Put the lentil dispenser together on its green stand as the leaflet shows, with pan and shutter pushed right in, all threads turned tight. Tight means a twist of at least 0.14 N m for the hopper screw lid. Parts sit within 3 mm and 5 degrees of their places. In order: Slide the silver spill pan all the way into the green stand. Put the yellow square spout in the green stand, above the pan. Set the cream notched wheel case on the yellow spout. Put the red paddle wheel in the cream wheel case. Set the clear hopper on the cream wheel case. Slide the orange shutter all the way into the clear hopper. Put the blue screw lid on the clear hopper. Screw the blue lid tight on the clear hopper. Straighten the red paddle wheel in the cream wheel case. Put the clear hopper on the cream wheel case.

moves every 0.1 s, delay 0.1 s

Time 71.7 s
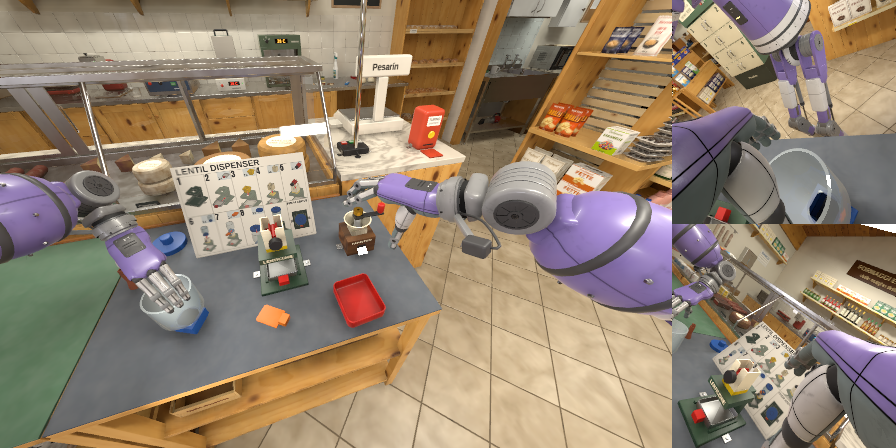C541 R515570332462588528429453553096t515488623i521606624m504606625r487607622e610560265 L403608318499600500421500561096t515520618i521386620m504385621r487385617e384538268 E500541

L500518500
L500514500
L500507500
hold
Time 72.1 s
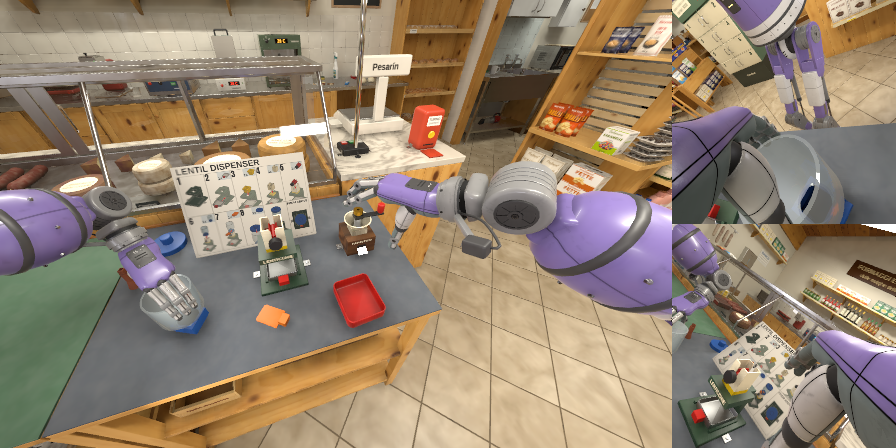C541 R515570332462588528429453553096t515488623i521606624m504606625r487607622e610560265 L403616318499600500420499561096t515520618i521386620m504385621r487385617e386542270 E500541

L500500500
hold
Lt500499501i500504502m500504502r500503502
Lt500496502i500506503m500506503r500505503
hold
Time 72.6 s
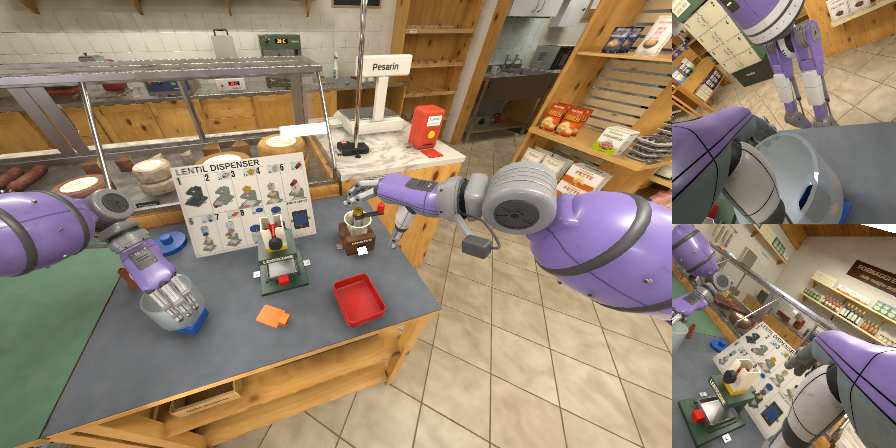C541 R515570332462588528429453553096t515488623i521606624m504606625r487607622e610560265 L403616318499600500421499561096t515520619i521388621m504387622r487387618e386542270 E500541

Lt500496503i500505503m500505503r500505503
Lt500497502m500505502r500505502
Lt500496502i500501501m500505501r500505501
Lt500499500i500501500m500505500r500505500
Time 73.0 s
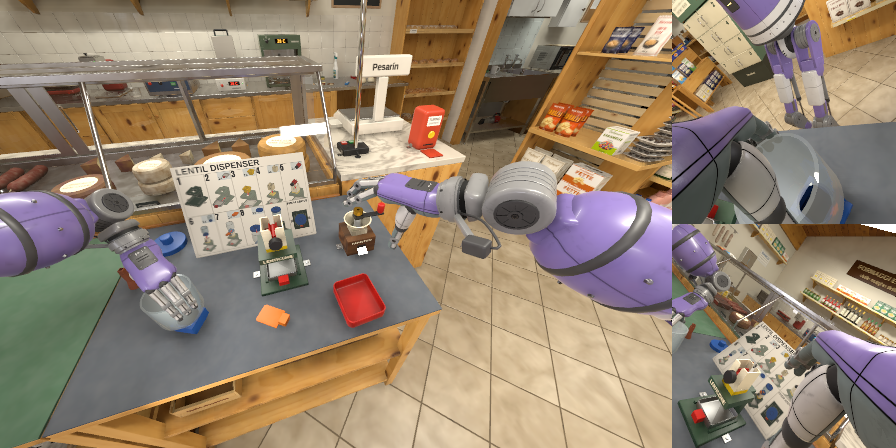C541 R515570332462588528429453553096t515488623i521606624m504606625r487607622e610560265 L403616318499600500421499561096t515516621i521391623m504394625r488393621e386542270 E500541

Lm500505500r500506500
Lm500505500r500506500
Lm500505500r500506500
Lm500505500r500506500
Lm500505500r500506500
